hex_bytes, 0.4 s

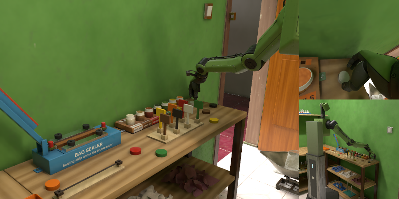R 248 479 1549, 0 100 0, -11 0 99, 50, tips 15 14 124, 24 79 125, 7 79 125, -10 40 66. Base. Camera 1320, 0 30 95, 100 -1 0

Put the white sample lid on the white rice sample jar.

7FB7FB9058028007779617FF8388008007C48008007BB801800800800800800800
